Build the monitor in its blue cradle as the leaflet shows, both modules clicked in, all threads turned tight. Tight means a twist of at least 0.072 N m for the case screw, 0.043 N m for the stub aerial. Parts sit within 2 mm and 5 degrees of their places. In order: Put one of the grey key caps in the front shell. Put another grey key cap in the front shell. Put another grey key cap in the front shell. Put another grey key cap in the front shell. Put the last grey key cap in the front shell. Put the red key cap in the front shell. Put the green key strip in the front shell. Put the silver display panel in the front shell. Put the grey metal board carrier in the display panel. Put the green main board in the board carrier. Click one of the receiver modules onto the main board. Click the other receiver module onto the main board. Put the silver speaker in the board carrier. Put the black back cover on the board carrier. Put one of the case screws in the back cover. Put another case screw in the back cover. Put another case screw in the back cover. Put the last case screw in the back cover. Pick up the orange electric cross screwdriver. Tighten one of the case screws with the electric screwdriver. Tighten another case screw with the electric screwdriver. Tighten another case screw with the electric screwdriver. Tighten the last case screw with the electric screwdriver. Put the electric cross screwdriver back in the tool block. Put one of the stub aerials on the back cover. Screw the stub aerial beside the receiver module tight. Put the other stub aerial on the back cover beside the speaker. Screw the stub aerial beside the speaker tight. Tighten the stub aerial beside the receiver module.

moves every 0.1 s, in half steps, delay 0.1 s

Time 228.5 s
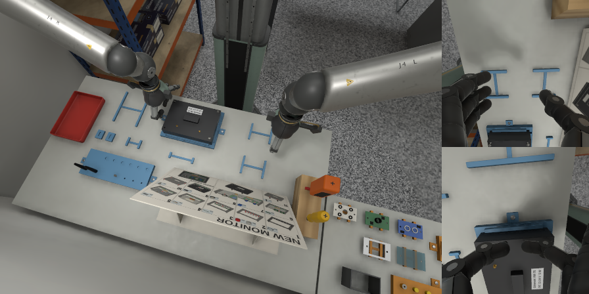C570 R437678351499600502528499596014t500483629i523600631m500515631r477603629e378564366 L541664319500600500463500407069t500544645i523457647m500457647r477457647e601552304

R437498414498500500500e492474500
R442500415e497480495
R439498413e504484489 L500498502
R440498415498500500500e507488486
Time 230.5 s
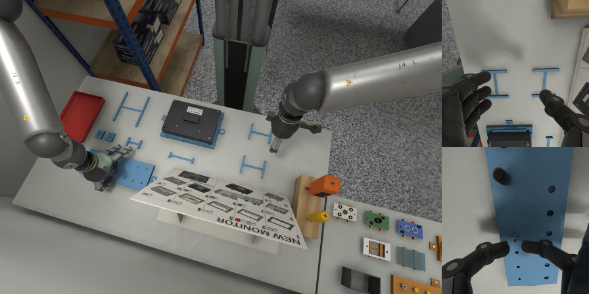C570 R398688296500600500528500596014t500483629i523600631m500515631r477603629e391566351 L541664319500600500463500407069t500544645i523457647m500457647r477457647e601552304

R501512504
hold
hold
hold
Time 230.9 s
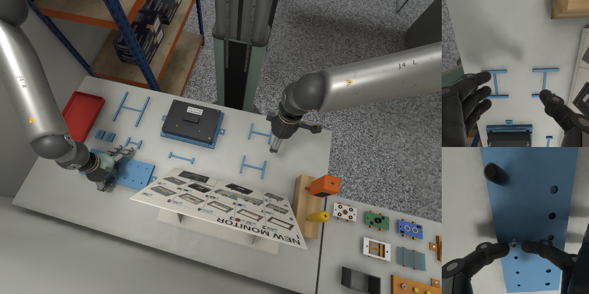C570 R398690296500600500528500596014t500483629i523600631m500515631r477603629e392567351 L541664319500600500463500407069t500544645i523457647m500457647r477457647e601552304

Rt500503500i500503498m500496499
Rt500505500m500494499
hold
Rt500504500m500495500
Rt500503500m500495500
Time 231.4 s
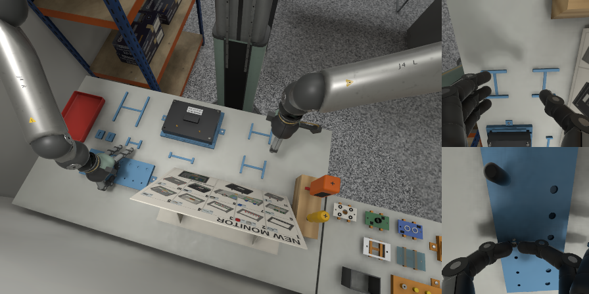C570 R398690296500600500528500596004t500488629i523602629m500509630r477603629e392567351 L541664319500600500463500407069t500544645i523457647m500457647r477457647e601552304

Rt500504500m500495500
Rt500500499i500499501m500498499r500499501
R500500502t500501498i500495504m500497497r500495504
Ri500494505r500494505
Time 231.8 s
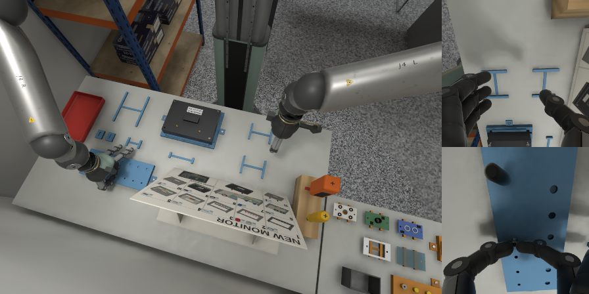C570 R398690296500600500528500596003t500488629i523601630m500508631r477601630e392567351 L541664319500600500463500407069t500544645i523457647m500457647r477457647e601552304

Rt500503498i500494505m500496498r500494505
Ri500494505r500494505
Ri500494505r500493505
hold
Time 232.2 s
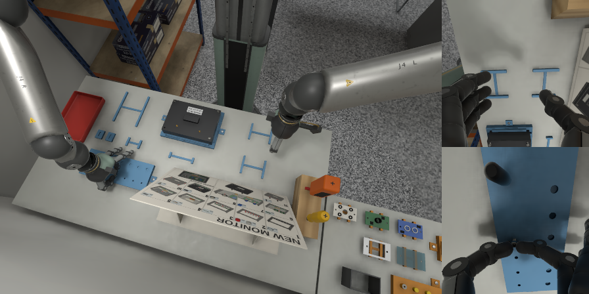C570 R398690296500600500528500596003t500488629i523594636m500508630r477593637e392567351 L541664319500600500463500407069t500544645i523457647m500457647r477457647e601552304

R500494502i500499500
R500486502i500502498r500498501
R498480502
R498476502
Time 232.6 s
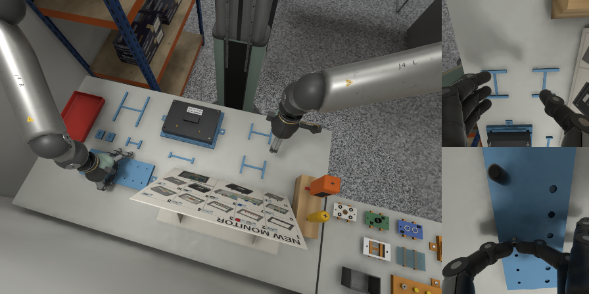C570 R398688296500600500528500596003t500488629i523590639m500508631r477589639e391566352 L541664319500600500463500407069t500544645i523457647m500457647r477457647e601552304

R509474512500496500500
R527476529500490500500
R543480546500484500500
R556482559500480500500
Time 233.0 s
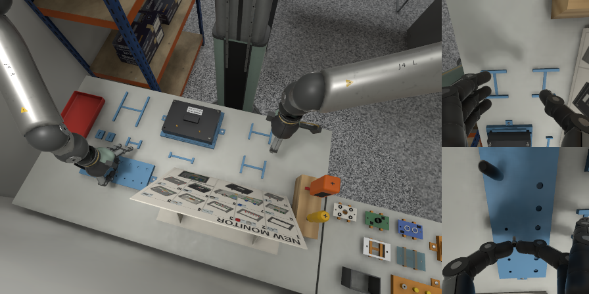C570 R403683301500600500521500598003t500488629i523590639m500508631r477589639e386561355 L541664319500600500463500407069t500544645i523457647m500457647r477457647e601552304

R563484568500478500500
R563486570500478500500e488488509
R564486567500478500500
R564486567502478500500
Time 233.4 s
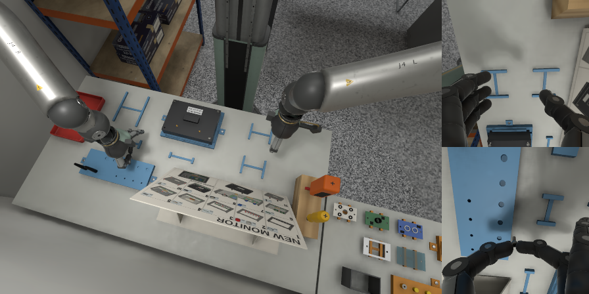C570 R419680317500600500503500600003t500488629i523590639m500508631r477589639e382558359 L541664319500600500463500407069t500544645i523457647m500457647r477457647e601552304

R565486569502478500500
R565486569500478500500
R564486567500478500500
R562488566500478500500e513500485
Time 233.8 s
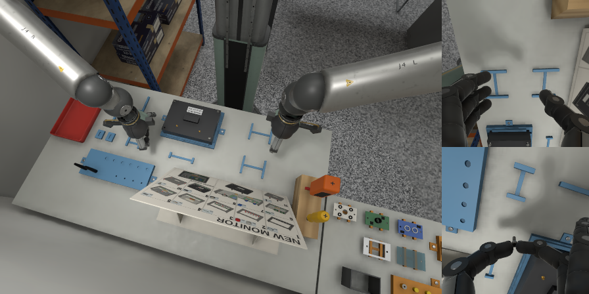C570 R433677332499600500485500599003t500488629i523590639m500508631r477589639e382558359 L541664319500600500463500407069t500544645i523457647m500457647r477457647e601552304

R554494559502482500500e516504482
R538504541502488500500
R525510527502492500500
R510506510500496500500
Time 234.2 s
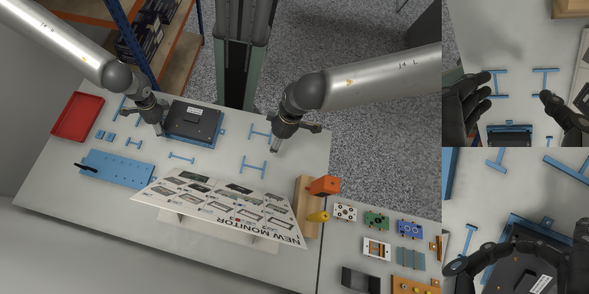C570 R440678340499600500477499597003t500488629i523590639m500508631r477589639e385560356 L541664319500600500463500407069t500544645i523457647m500457647r477457647e601552304

hold
R498498502
hold
R500502502
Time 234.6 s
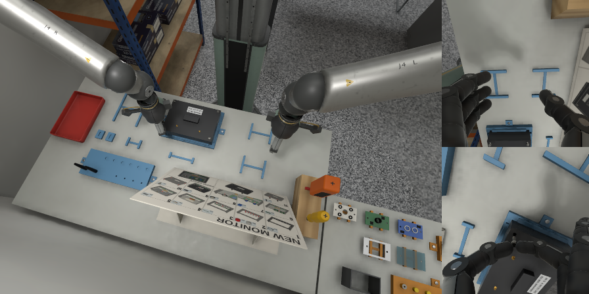C570 R440678340499600500477499597003t500488629i523590639m500508631r477589639e385560356 L541664319500600500463500407069t500544645i523457647m500457647r477457647e601552304

R500510502501500504500
R498514502
R498510502500500502500
R500506502
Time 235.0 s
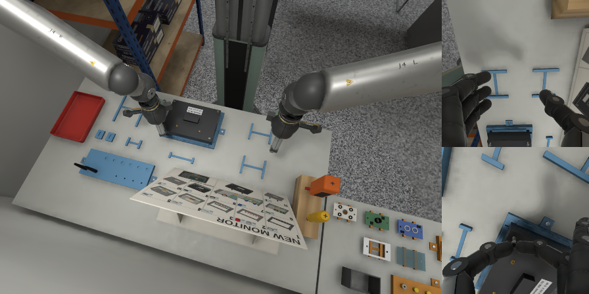C570 R440681340497600501477498597003t500488629i523590639m500508631r477589639e386562355 L541664319500600500463500407069t500544645i523457647m500457647r477457647e601552304

R500506502
hold
hold
hold
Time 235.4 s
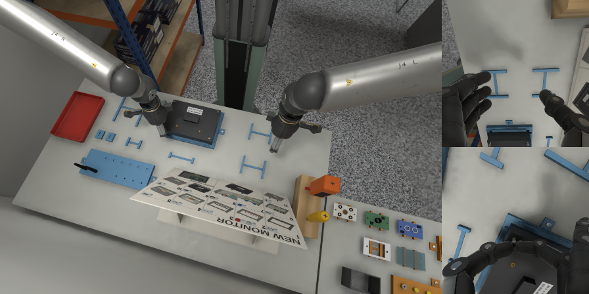C570 R440682340497600501477498597003t500488629i523590639m500508631r477589639e387562355 L541664319500600500463500407069t500544645i523457647m500457647r477457647e601552304

R500504502
R500508502
R498508502
R498506502
R500504502
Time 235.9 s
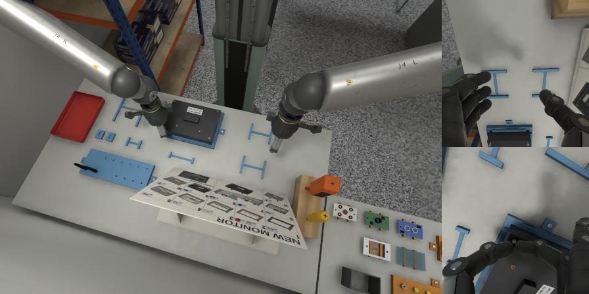C570 R440683340497600501477498597003t500488629i523590639m500508631r477589639e387564355 L541664319500600500463500407069t500544645i523457647m500457647r477457647e601552304

hold
hold
Rt500501500i500503498m500497499
Rt500501500i500501500m500499500
Rt500499500m500501500
